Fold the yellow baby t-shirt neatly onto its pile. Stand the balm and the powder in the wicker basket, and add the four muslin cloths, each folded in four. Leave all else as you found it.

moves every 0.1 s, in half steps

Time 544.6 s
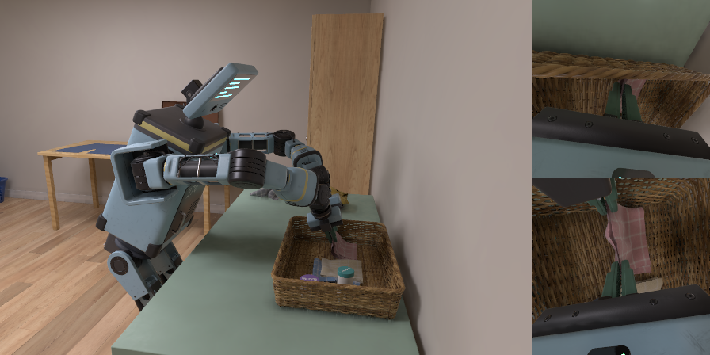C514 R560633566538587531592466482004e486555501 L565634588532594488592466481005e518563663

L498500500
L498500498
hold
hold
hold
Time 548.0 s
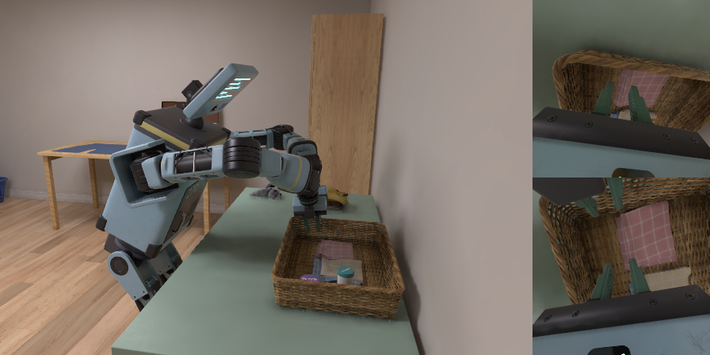C514 R542622569520593531597485480026e483546498 L546623592513598488597485481026e517558670

R483424505495500495500 L482424504493502495500e490460531
R475432505495500493500 L473430505493502493500e488462533
R471436506495500493500 L469436506493500493500
R478460504495500495500 L478460504495500495500
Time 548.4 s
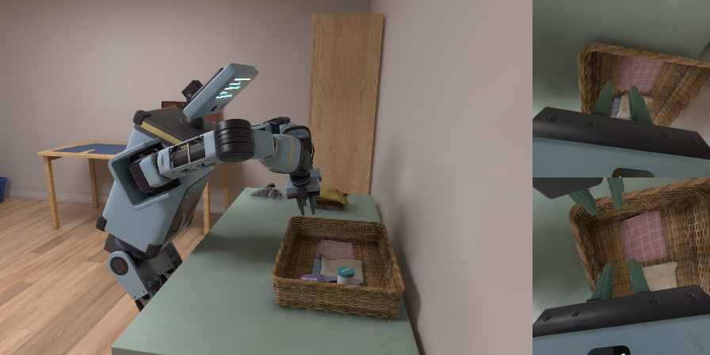C514 R536608570525593527596480481026e478535497 L541609593518597483596479481026e515550676

hold
hold
hold
hold
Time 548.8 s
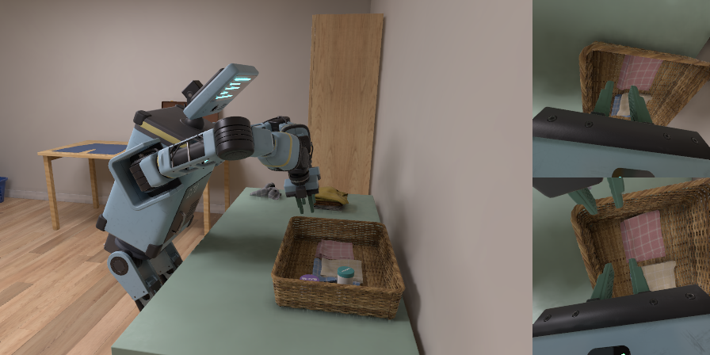C514 R536608570525593526596479481026e477533497 L541608593518597482596479481026e514550677

hold
R498498502
hold
R498498500
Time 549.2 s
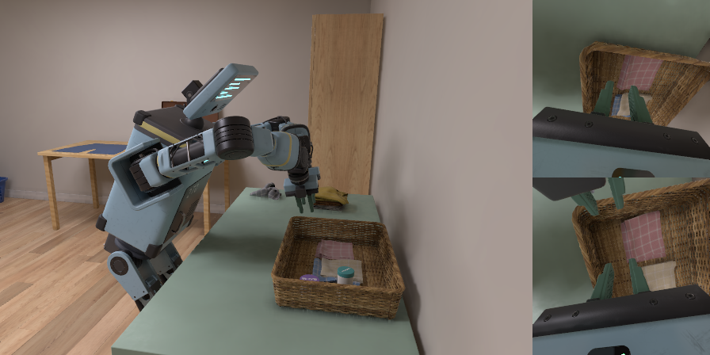C514 R536608571525593526596479481026e477533497 L540608593518597483596479481026e514550677

hold
hold
hold
R521536492502500502493 L521532492503500504493
R542568484505500505485 L540566484503500505485
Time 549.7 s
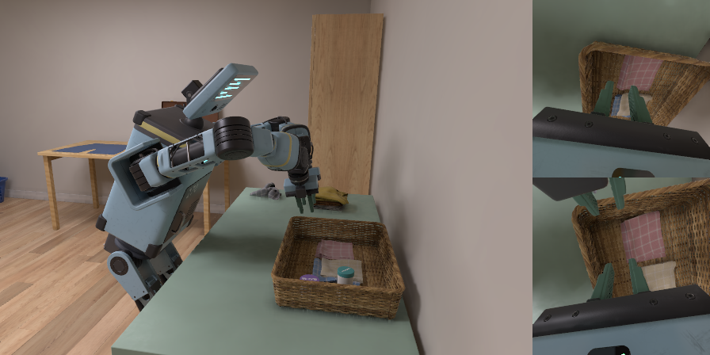C514 R537610570525593527596479481020e478535497 L542610593517597483596479481021e515551676

R547584480505500507500 L545580481505498507500
R544574483505500505496 L541570482505498505496e510534459
R530564488505500505500 L528562488505500503500e507528464
R519556492 L519556492505500503500
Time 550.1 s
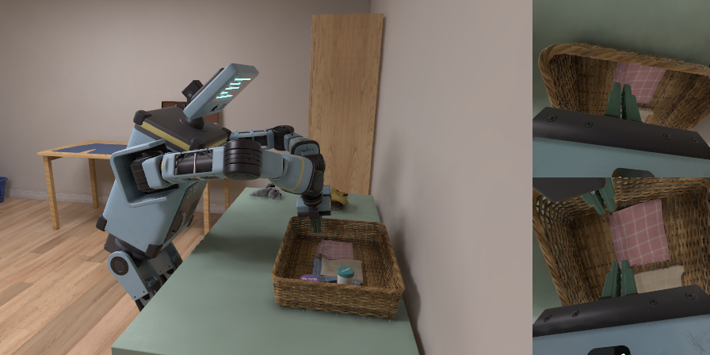C514 R546626567520593531597485481004e483549498 L550626589513598487597485481004e518559667

R511552496503500504500 L513552495503498504500
R508550498 L507548496
R504544499500500502500 L504544499500500502500
R502540500500500502500 L502540500
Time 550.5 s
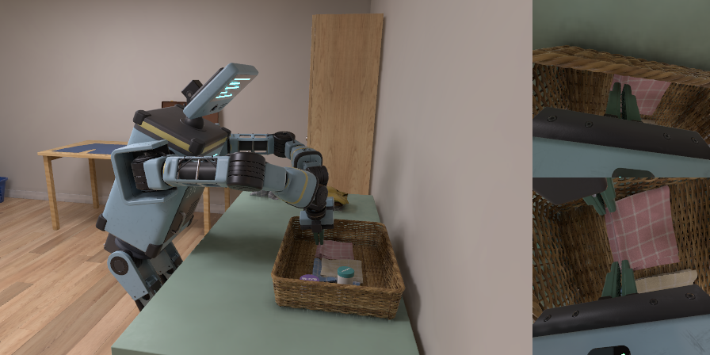C514 R548637566518593532597488481004e485557499 L552637589510599489597488481004e518566664

R502536500 L502536500500500502500
R502532500500500502500 L502536500
R502526500500500502500 L502530500500500502500
R500522500500500502500 L500524500500500502500e500508492
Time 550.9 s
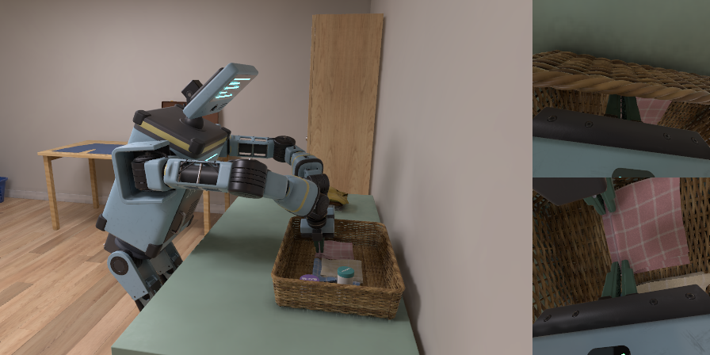C514 R548644566517593532598489481004e486562500 L553644588509599489598489481004e518570662

L500512500500500502500
R500504500 L500504500
hold
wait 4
R502500500
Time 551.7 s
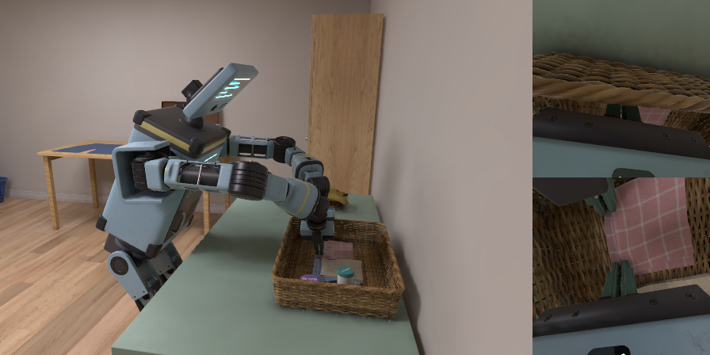C514 R548645566516593532598490481004e487563501 L553646588508599489598490481004e518571662

hold
hold
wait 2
R500502500 L500502500
hold
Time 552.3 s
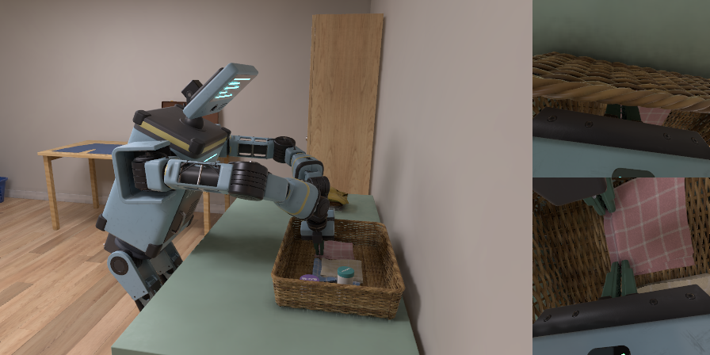C514 R549646566516593532598490480004e487563501 L553646588508599489598490481004e518571662

R500502500 L500504500
R500502500
hold
R500502502 L500502500
hold
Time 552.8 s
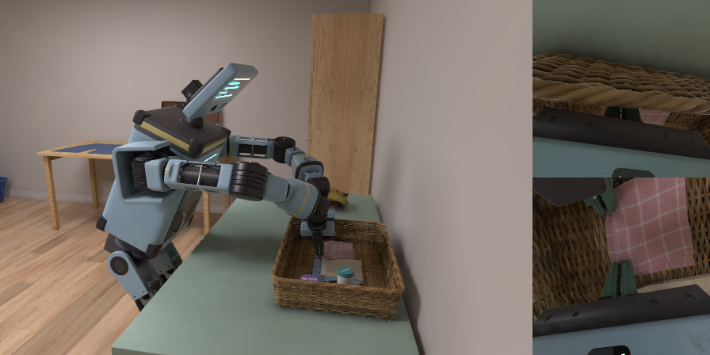C514 R549646566516593532598490480004e487563501 L553646588508599489598490481004e518571662

R500502500 L500504500
hold
hold
hold
R500484500500500500504 L500484500500500500504
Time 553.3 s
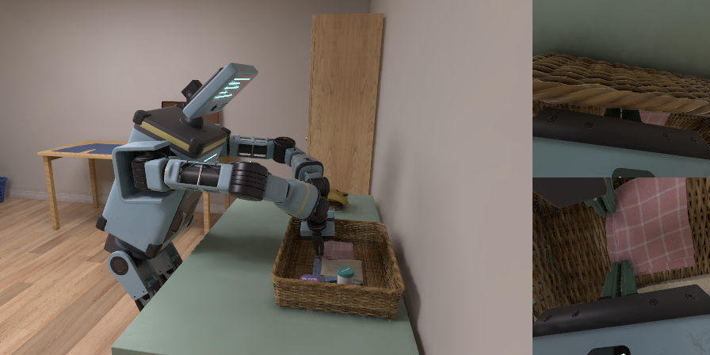C514 R548646566516593532598490481004e487563501 L553647588508599489598490481004e518571662

R498468500500500500505 L500466500500500500505
R498454500 L498452500
R496450501 L496450501
R494448501 L496446501
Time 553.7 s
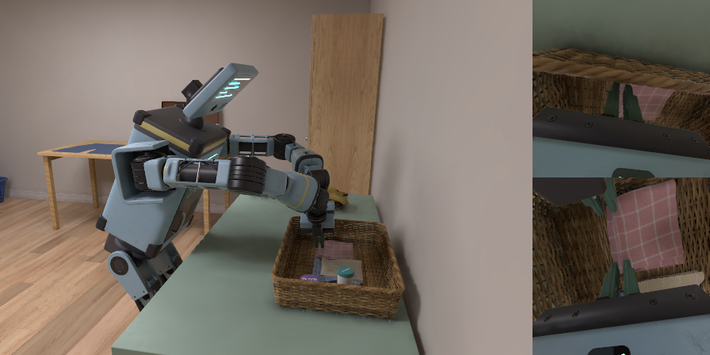C514 R548638566516593532598490481009e486558499 L552638589508599489598490481008e518567663

R492444502498500500508 L494444501500500500509
R486438501 L489438504500500498500e497462517
R482434504498500498507 L482434504497500496506e496460521
R473430505496500499500 L475428505495500497500e493458528
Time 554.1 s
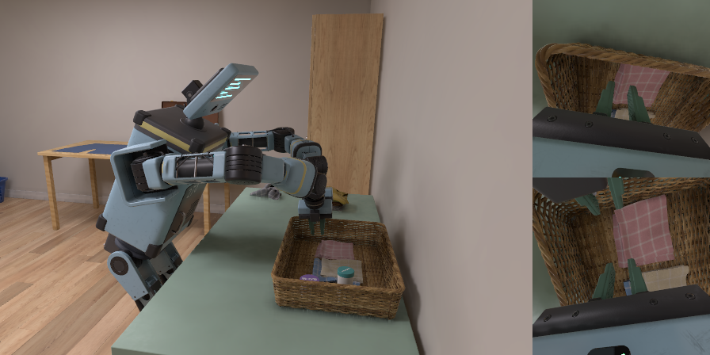C514 R545625566517594531597489481024e483550497 L550625589510599488597488481023e518559667

R467424507495500497506 L465424507496502499507e492460530
R459418508 L459418510496502499500e489458535
R457422511498500498500 L457422509496500499500e488458531
R473448507 L473450505
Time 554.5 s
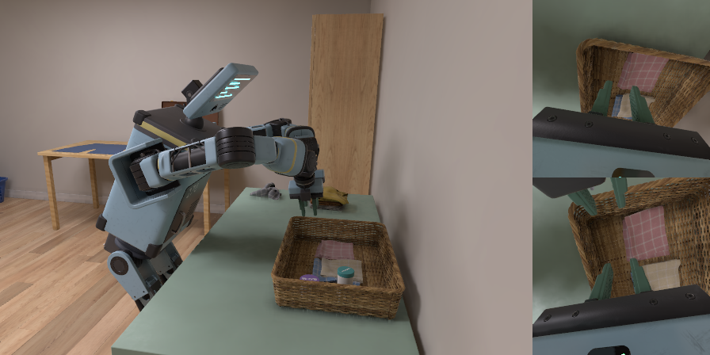C514 R537607568519594528597486481030e478538494 L542607591512598484597485481030e515550673

R490484502498500500500 L488486502
hold
R502502500
hold
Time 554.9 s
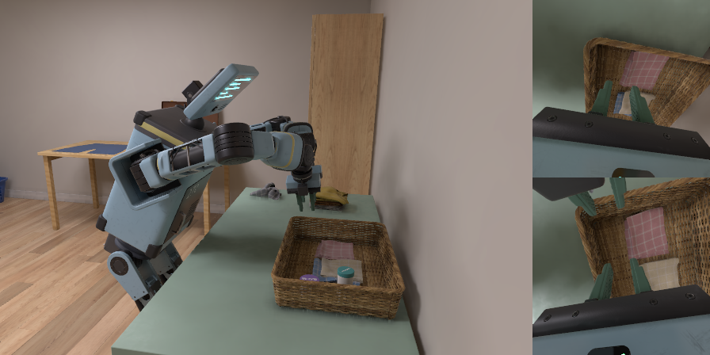C514 R536605568519594528597486481030e477537494 L540606591511598484597486481030e515549674

hold
L500500500
hold
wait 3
B499502500
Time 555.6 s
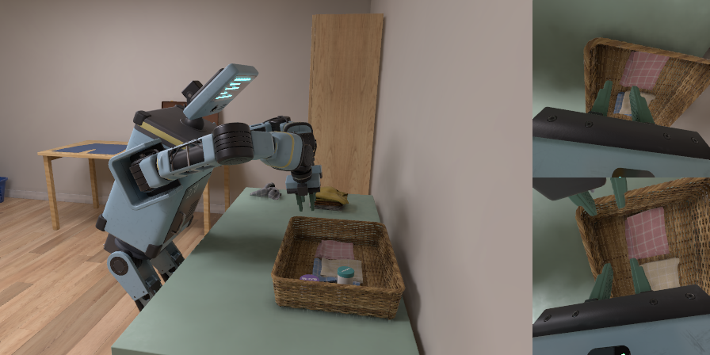C514 R536605568519594528597486481030e477537494 L540605591511598484597486481030e515549674

B497504500
R498500502 B496508500
B494511500
B493515500
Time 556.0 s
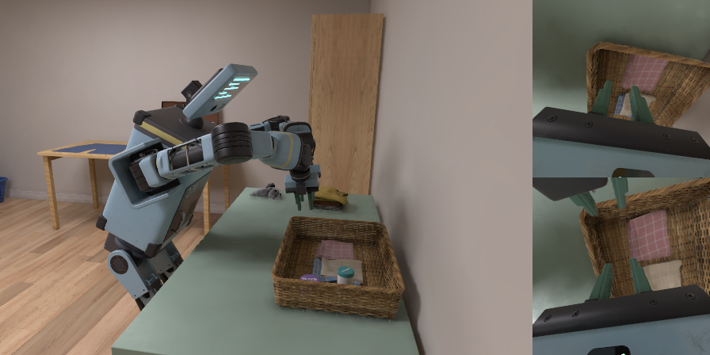C514 R534606572519594528597486481030e476537498 L539605594511598484597486481030e514549677

B491518500
B490521500
B488523500
B487526500
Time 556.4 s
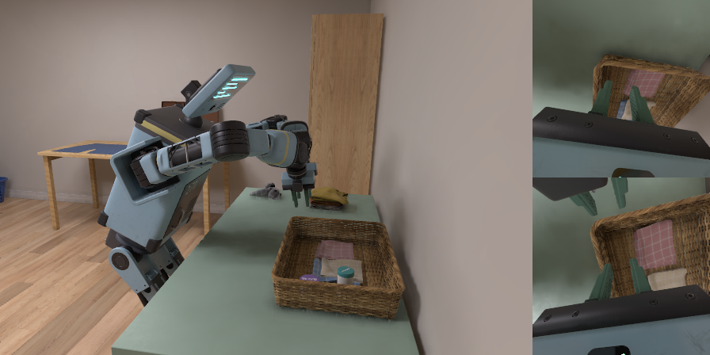C514 R532606581519594528597486481030e474537507 L537606603511598484597486481030e512549686

B486528500
B485531500
B484533500
B483534500
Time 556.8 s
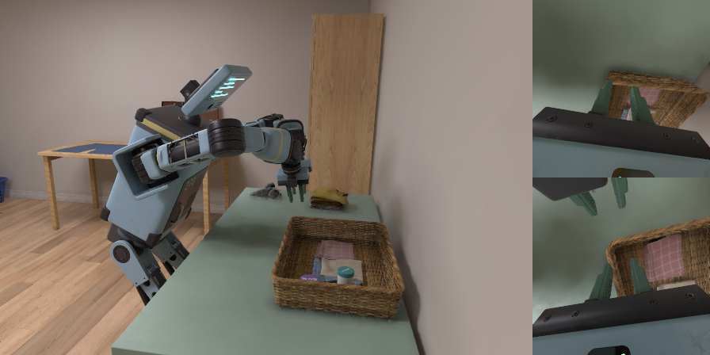C514 R528606595519594528597486481030e470537521 L533606617511598484597486481030e508549700

B482536500
B481537500
B481538500
B481539500
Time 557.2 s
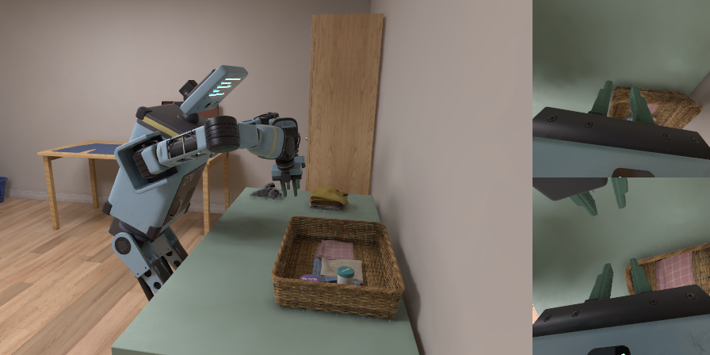C514 R523605612519594528597486481030e465537538 L528605635511598484597486481030e503549717

B480540500
B480540500
B480540500
B481539500
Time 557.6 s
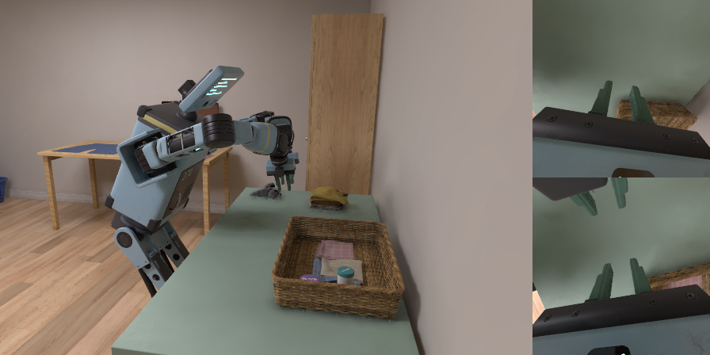C514 R518605631519594528597486481030e460537557 L523605653511598484597486481030e498549736

B481539500
B481538500
B481537500
B482535500
